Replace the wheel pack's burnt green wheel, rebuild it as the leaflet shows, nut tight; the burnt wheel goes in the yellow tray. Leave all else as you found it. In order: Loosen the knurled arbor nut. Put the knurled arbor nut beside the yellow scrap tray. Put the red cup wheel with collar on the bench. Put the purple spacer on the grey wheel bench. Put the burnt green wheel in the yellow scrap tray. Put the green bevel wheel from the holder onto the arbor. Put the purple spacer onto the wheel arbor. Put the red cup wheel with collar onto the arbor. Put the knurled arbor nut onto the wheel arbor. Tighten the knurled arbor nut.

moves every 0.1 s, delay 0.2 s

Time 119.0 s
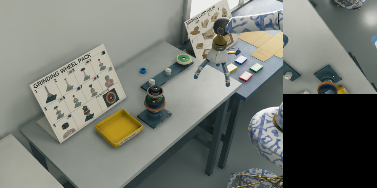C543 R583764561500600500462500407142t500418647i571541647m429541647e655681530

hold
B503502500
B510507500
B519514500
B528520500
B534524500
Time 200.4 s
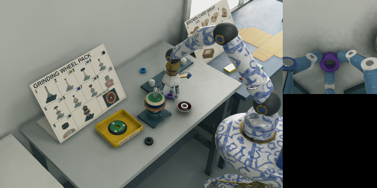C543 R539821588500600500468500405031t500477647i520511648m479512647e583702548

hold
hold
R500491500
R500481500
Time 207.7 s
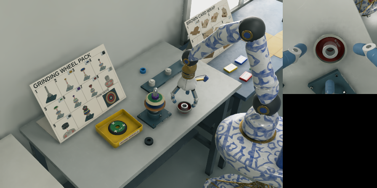C543 R555806565500600500468500405086t500449647i545526647m456525647e602686532

R500520499
R500520499t500503500i498499500m503499500
R500518499t500505500i496498500m504498500
R500513500m504497500
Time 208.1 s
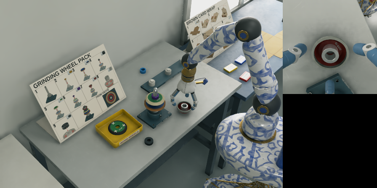C543 R555812565500600500468500405086t500449647i545526647m456525647e598688534

R500506500t500505500i496498500m504497500
R500502500t500505500i496498500m504497500
Rt500505500i496497500m504498500
Rt500499500i495497500m504498500
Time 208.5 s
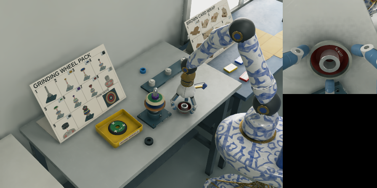C543 R555818565500600500468500405077t500454647i541524647m460523647e595690536

Ri500500499m501500500
Rt500507499i492496499m507496499
Rt500514497i485491496m515492496
Rt500519496i478488494m521488494
Rt500517496i479488494
hold
R500498500
R500491500
R500481500
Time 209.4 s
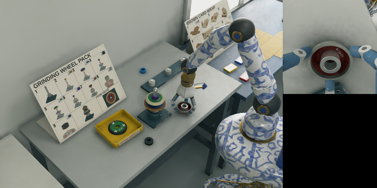C543 R555818565500600500468500405069t500458646i537522647m464521646e595690536

R500470500
R500461500
R500453500
R500448501
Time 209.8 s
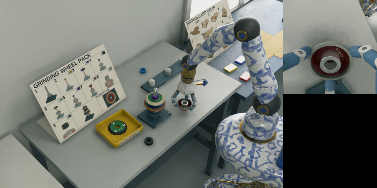C543 R554810565500600500468500405069t500458646i537522647m464521646e600687533

R500447500
R498447500
R490449498
R481453495
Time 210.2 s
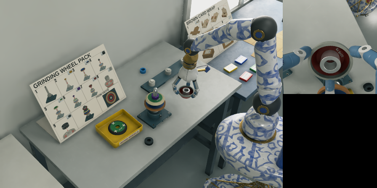C543 R555789565499600500468500405069t500458646i537522647m464521646e612682526

R468463491
R458475488
R451487487
R449496486
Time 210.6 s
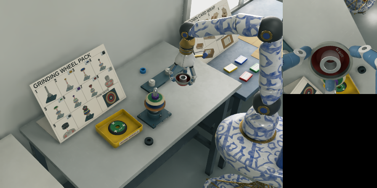C543 R547769563500600500468500405069t500458646i537522647m464521646e614681524

R451501486
R456503487
R471510492e476511500
R486516496
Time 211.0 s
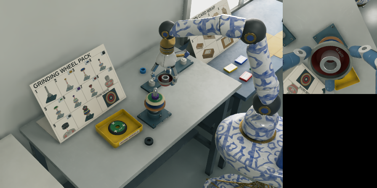C543 R526766557501600500468500405069t500458646i537522647m464521646e600686528

R495511498m521489494
R499503500
hold
hold
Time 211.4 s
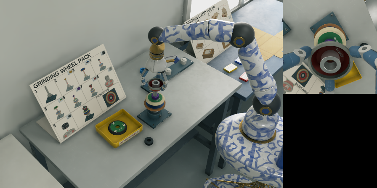C543 R517771555500600500468500405069t500458646i537522647m464521646e592690528

R500505500
R500510500
R500513500
R501514500
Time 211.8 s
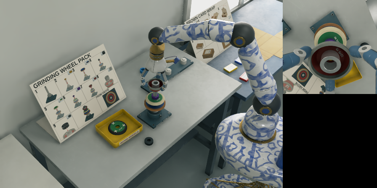C543 R517772555500600500468500405069t500458646i538522647m464521646e592690528

R501514500
R500514500
R500513500
R500510500
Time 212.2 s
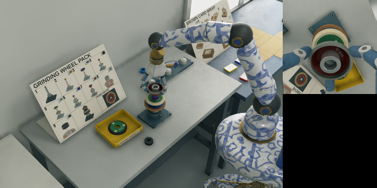C543 R518778555500600500468500405069t500458646i538522647m464521646e591690528

R500506500
hold
Ri478489494m520489494
hold
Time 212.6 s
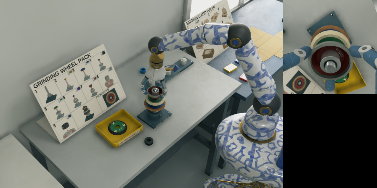C543 R517782555500600500468500405069t500458646i538522647m464521646e589691529

Rt500512497i483492496m515492496
Rt500504499i494497499m505497499
Rt500499500i501500500m499500500
R500499500t500499500i501500500m499501500
Rt500498500i502501500m499501500
Rt500498500i502501500m499501500
Rt500495500i504502500m495503500
Rm496502500
Ri502501500
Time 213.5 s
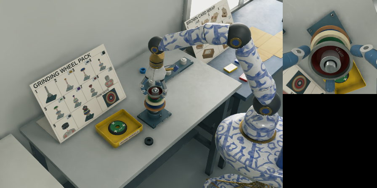C543 R517782555500600500468500405075t500455646i540524647m462523646e589691529

R500498500t500503500i497498500m503498500
R500487500t500510500i492495500m508495500
R500475499t500512500i490494500m510494500
R500469493t500512500i490494500m510494500
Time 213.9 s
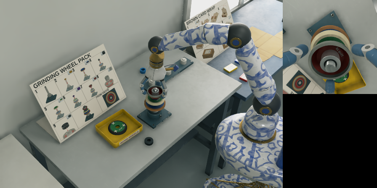C543 R517781555500600500468500405078t500453646i541524647m460524646e589691529

R498471484t500502500i497498500m503498500
R494482468t500507499i490495498m509494498
R492495455t500502500i496498500m502498500
R491506448t500505499i495497499m505497499
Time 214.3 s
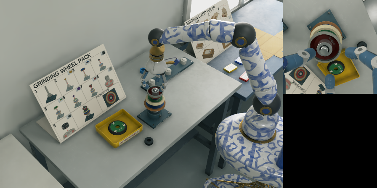C543 R517769550500600500468500405057t500464647i532518647m469518646e593689527

R491513447t500510498i489493497m511494497
R492522451t500500501i501500501m499501501
R493532457t500497501i503502501
R494542467
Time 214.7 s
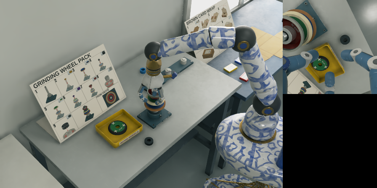C543 R513773528500600501468501405037t500473645i523513645m478513644e592689521

R496548477
R498552487
R499553494
R500545498
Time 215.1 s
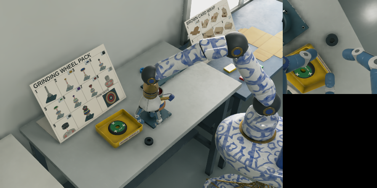C543 R510792515501600501468501405049t500467647i528516646m472516647e584693517

R501532500
R501517501
hold
R500500500
